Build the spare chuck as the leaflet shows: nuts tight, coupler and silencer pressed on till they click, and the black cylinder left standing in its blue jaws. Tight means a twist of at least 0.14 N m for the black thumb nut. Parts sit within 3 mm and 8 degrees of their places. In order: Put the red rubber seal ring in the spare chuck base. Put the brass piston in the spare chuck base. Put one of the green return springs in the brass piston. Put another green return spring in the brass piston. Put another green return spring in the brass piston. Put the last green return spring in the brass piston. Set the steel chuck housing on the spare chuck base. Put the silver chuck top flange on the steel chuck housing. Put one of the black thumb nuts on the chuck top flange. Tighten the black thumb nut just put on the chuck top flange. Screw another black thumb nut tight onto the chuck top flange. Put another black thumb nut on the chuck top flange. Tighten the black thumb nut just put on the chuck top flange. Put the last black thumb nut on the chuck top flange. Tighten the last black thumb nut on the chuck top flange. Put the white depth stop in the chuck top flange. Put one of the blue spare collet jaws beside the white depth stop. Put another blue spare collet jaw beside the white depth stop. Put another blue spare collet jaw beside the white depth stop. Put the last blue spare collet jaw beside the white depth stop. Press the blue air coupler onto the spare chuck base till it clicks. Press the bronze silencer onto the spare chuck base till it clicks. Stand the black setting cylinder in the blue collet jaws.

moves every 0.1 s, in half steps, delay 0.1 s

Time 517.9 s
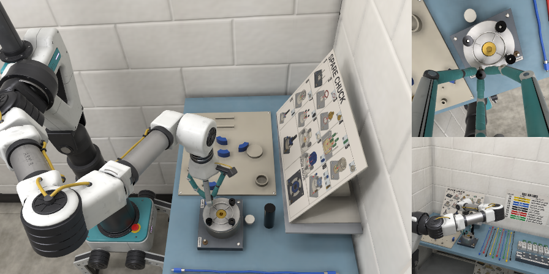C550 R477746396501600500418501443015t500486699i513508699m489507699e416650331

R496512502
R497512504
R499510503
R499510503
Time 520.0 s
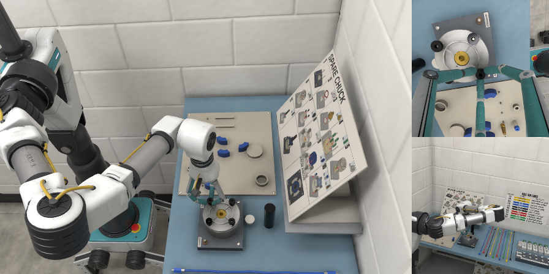C550 R477750396501600500435501576015t500486699i513506699m489506699e416652331

R497498504500634500500t500513496i483493494m516489493
R497498504500632500500t500515495i481492493m518488492
R497498504501632502500e500504500
R497498504503634501500i482492493
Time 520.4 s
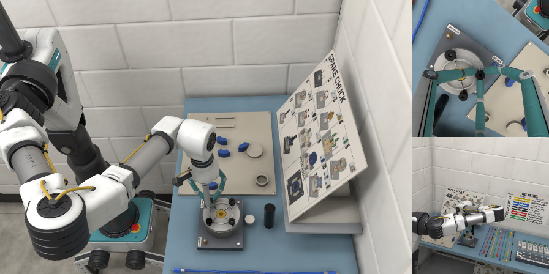C550 R477750396501600500507500600015t500486699i512507698m489506699e417652331

R497498504502634499500
R497498504502634499500e496502497
R497498504502634499500
R497498504503634501500
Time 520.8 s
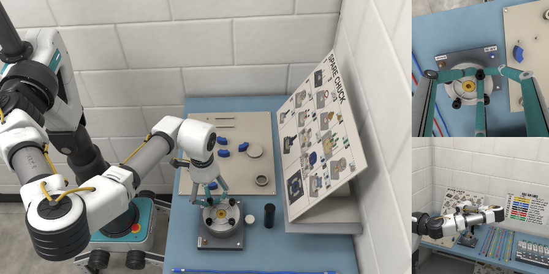C550 R477750396501600500575499566014t500486699i511507698m488507699e417653331

R497498504503634501500e496502497
R497498504503632501500
R498498505502632499500
R497498504502634499500e496506497
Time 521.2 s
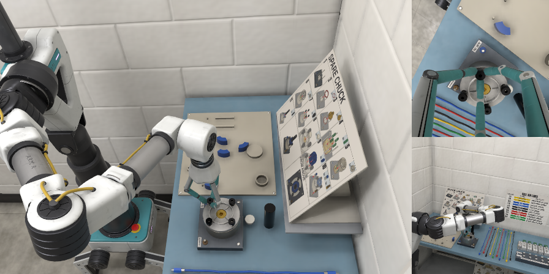C550 R477750396501600500600499494014t500487699i511508698m488507700e417653331

R497498504502634499500i484490493
R497498504502634499500
R497498504502634499500e497500499
R497498504503634501500
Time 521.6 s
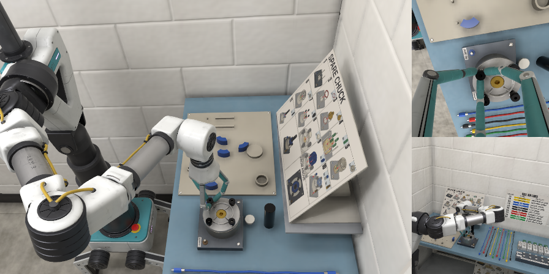C550 R477750396501600500567499426014t500487698i511508698m488507700e416653331

R499498503503634501500
R499498503503626501500t500513496i482489493m520488492
R499498503500590500500
hold
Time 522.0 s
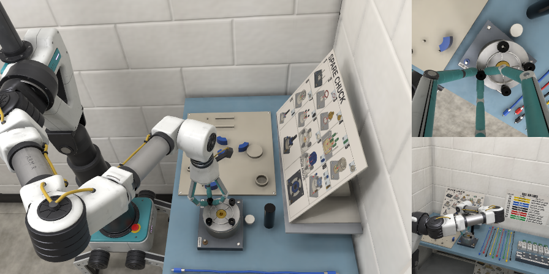C550 R477750396501600501497501400014t500487698i512507698m488507699e416654331

Rt500511496i482492493m517489492
Rt500513496i480491492m519487492
hold
hold
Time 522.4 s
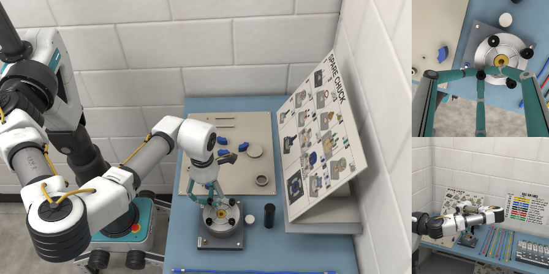C550 R477750396501600500476500403014t500487699i513507699m489507699e417654331

R499498503500496500500t500506498i490495496m510494496
R499498503500482500500t500500499i500499500m501500500
R499498503500442500500t500499500i501500500m499500500e497494499
R499498503499396498500t500499500i501501500m499500500
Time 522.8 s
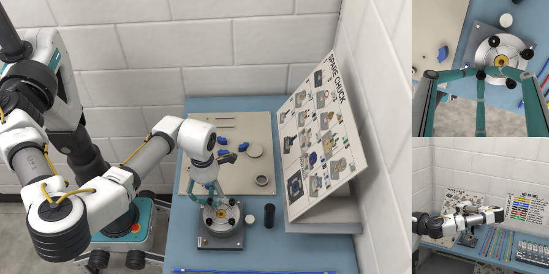C550 R477750396501600500479500402016t500486699i513508699m488508700e417654331

R499498503499364498500t500498500i502501500m499501500
R498498501497350499500e496500497
R498498501497346499500i501500500
R498498501497346499500i499499500m501500499e497494499
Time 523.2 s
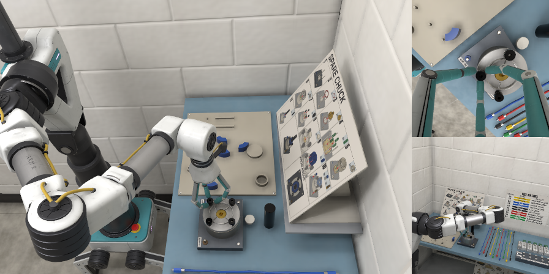C550 R477750396501600500545500411021t500484699i515509699m485509700e416654331

R496498502498346501500m500500499
R496498502498346501500
R499496503498346501500e495500496
R499496503497346499500
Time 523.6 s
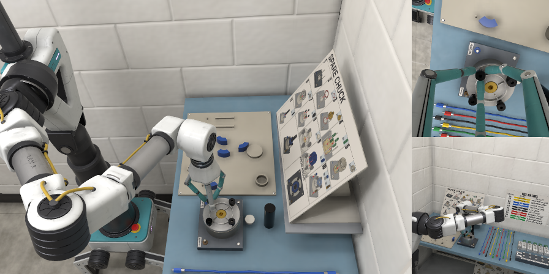C550 R477750396501600500598499479021t500484698i515508699m486509699e417653331

R499496503497346499500t500499500i501501500m498501500e496496497
R497498504497346499500
R497498504498346501500e496494497
R497498504498346501500
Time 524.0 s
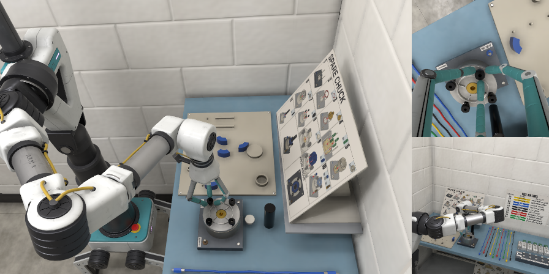C550 R477750396501600500577499563023t500483699i515509699m484510699e417653331

R498496501497346499500t500499500m500499500
R498498501497346499500t500499500e496502497
R498498501497346499500
R499496503498346501500t500500501e496492497
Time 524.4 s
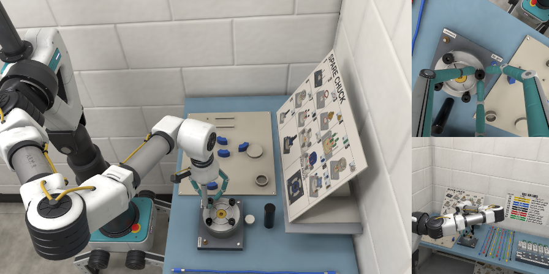C550 R477750396501600500499500600024t500482699i515509699m484509699e417653331

R497496504498346501500t500500501
R497496504497346499500
R496498502497346499500e496500497
R496498502497346499500
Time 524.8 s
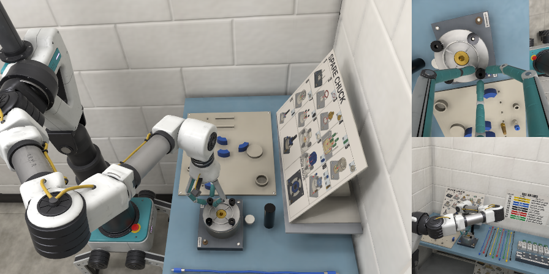C550 R477750396501600500428500570024t500482700i515509699m484509699e417652331

R498498501498346501500e496496497
R498498501498346501500
R498498501500346500500e497500499
R499496503499354498500
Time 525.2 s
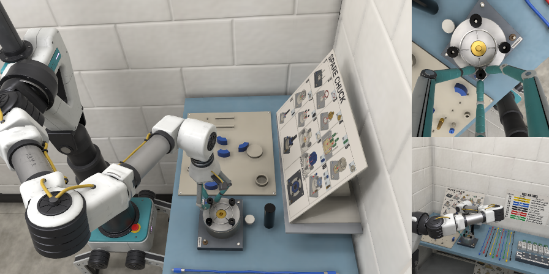C550 R477750396501600500403501477024t500482700i515509699m484509699e417651331

R497496504499396498500
R497496504499442498500
R496498502
hold
